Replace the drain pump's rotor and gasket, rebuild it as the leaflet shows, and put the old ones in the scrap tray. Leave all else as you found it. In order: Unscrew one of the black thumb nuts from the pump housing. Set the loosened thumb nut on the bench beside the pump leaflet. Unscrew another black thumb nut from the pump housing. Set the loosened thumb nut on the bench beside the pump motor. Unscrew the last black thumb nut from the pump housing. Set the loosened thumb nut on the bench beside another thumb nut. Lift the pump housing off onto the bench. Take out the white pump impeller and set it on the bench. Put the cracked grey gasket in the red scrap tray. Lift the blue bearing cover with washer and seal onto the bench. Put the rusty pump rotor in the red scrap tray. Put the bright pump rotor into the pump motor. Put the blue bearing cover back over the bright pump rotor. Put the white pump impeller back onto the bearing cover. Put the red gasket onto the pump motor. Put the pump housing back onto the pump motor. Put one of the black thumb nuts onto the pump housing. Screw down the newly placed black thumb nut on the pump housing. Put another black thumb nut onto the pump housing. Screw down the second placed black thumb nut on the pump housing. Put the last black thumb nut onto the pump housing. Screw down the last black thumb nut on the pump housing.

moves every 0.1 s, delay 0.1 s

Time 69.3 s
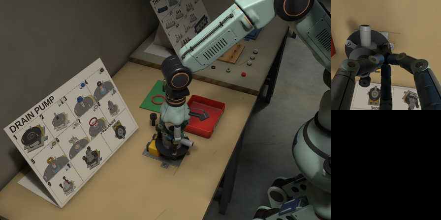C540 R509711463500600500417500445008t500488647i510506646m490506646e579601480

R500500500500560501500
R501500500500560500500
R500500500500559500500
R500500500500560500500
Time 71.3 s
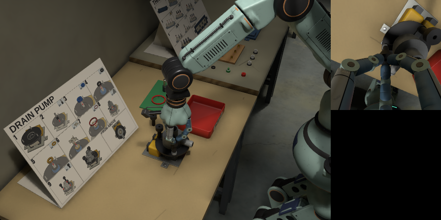C540 R509712463500600500528500596008t500488647i510506645m489505645e579601480

R500511500500439499500
R501511499500439499500m501502503
R501511499500439499500i502501502
R500511499500438499500t500502499m500503502
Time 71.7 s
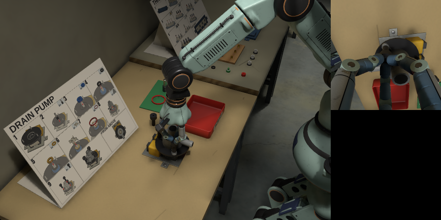C540 R509712463499600500442499582006t500488647i509506646m490504646e579601480

R500511499500438499500i503501502m499504502
R500511499500438499500
R500511499500439499500m499505502
R500511499500439499500i503501503m499505503
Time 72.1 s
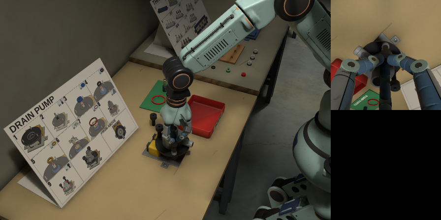C540 R509712463499600500400499505006t500488647i509506646m491504646e579601480

R501511500501439499500i504501503m499506503
R500511500501439499500m498507503
R500511500501439498500t500503499i505501503
R500511500501438498500m498508503
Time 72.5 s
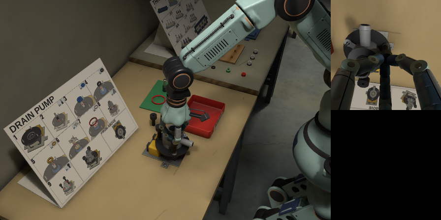C540 R509712463499600500433499426006t500488647i508506646m491503646e579601480

R500511500501438499500i506500503
R501511500501439499500m497509503
R500511500501438499500
R500511500501438499500i507500503m496510503
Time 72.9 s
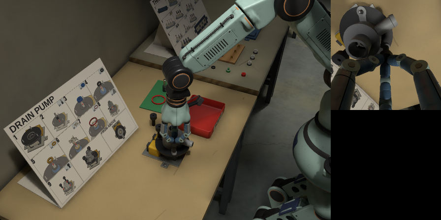C540 R509712463499600500516500401006t500488647i509507646m491504646e579601480

R500511500501439499500
R501511500501438499500i507499504
R501511500500439499500m495508504
R501511500500438499500i508498504
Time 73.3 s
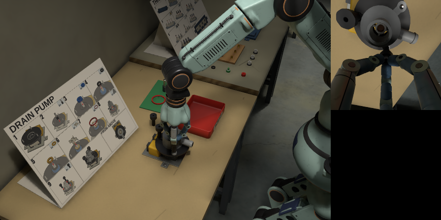C540 R509712463500600500587500451006t500488647i509507646m492506646e579601480

R500507500501452500500t500503498m494508504
R500500500501476500500i509498504
R500497500i509498504
R500497500t500499500i507500502m494504502
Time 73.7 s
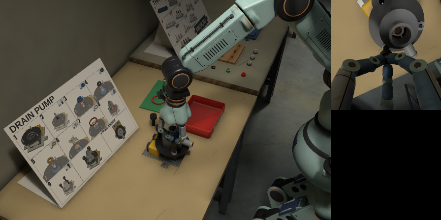C540 R509711463500600501600500503010t500491645i513505649m489511648e579601480

Rt500498501m500497499
Ri496501498m503494498
Ri494501497m504494497
Rt500499501i494501497m503496498
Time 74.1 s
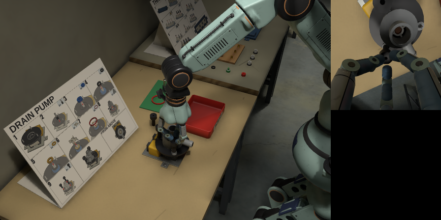C540 R509711463500600501600500504013t500489646i515505649m488509648e580600480

Rt500490501i505505499m493502499
Rt500485501i511507500m488506500
Rt500487500
Ri506504500
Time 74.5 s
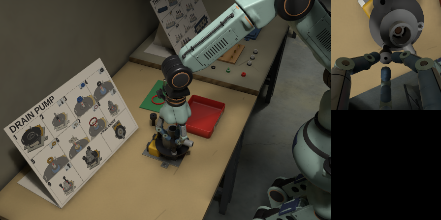C540 R509710463500600501600500504027t500478647i518510647m482510647e580600480

hold
hold
R500501500500502500500
R500501500500508500500
R500502500500511500500
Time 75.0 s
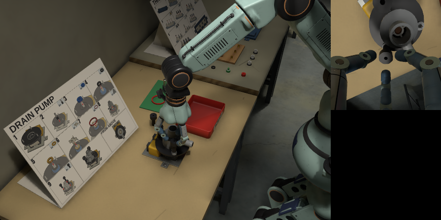C540 R509711463500600501600500503036t500474647i522513647m477513647e580600480

R500506500499507500500
R501511500
R501512500
R500509500
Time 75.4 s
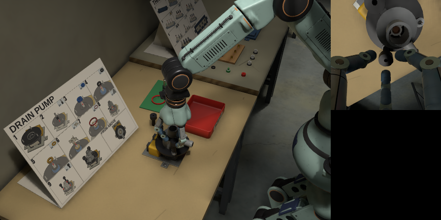C540 R509713463500600500600500492036t500474647i522513647m477513647e579601480

R500505500
hold
R500500500
hold
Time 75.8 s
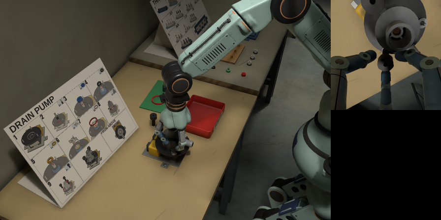C540 R509716463500600500600500492036t500474647i522513647m477513647e578602480

Rt500505500i495497500m505497500
hold
Rt500505500i495497500m505497500
Rt500505500i495497500m505497500
Rt500505500i495497500m505497500
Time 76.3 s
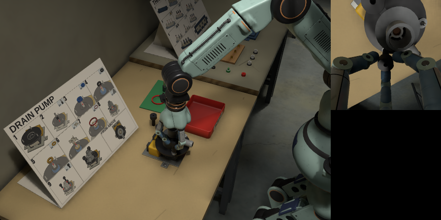C540 R509716463500600500600500492026t500479647i518510647m482510647e578602480

Rt500502499i497498499m502499499
Rt500506497i491495495m508495495
Rt500511494i485491491m514492491
Rt500513494i483490490m518490490
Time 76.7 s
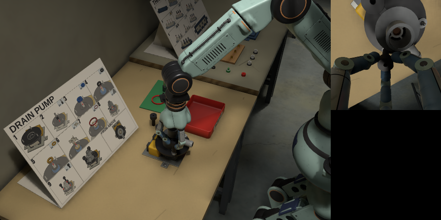C540 R509716463500600500600500492022t500480647i516509647m483509647e578602480

Rt500513494m517491491
R500497500
R500490500
R500484499500503500500
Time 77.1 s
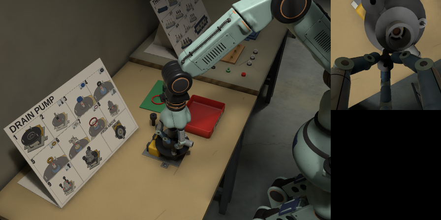C540 R509715463500600500600500492021t500481646i515509647m484509646e578602480

R500484497500509500500
R499487494500519500500
R498491489500532500500
R499494483500542500500
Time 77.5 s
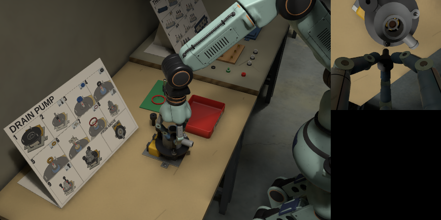C540 R508708461500600500596500472021t500481646i515509647m484509646e580600480

R498498477500548500500
R497501474500551500500
R498505474500552500500
R498508475500552500500
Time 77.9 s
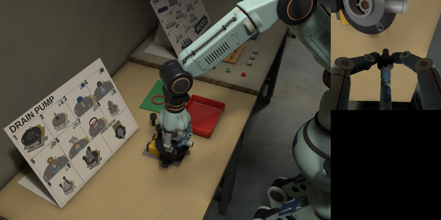C540 R508708451500600500552500415021t500481646i515509647m484509646e579601476

R498512477499552500500
R498516480499552500500
R499520483499552500500
R499523487500552500500
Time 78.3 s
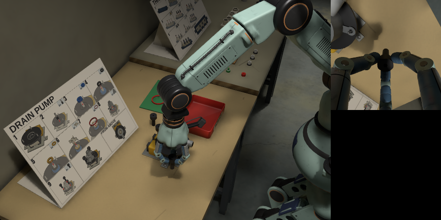C540 R507715440500600500468500405021t500481646i515509647m484509646e575607469

R499526490500551500500
R499526493500547501500
R499524496500537501500
R500520498499526500500
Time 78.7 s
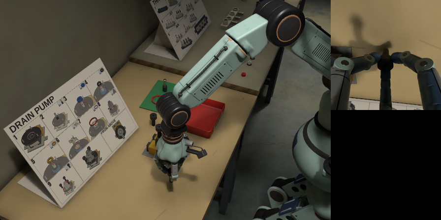C540 R506725437500600501419501442021t500481646i515509647m484509646e572611466

R500515499499513500500
R501512500
R500510500500501501500
R500508500i485489491m516492492
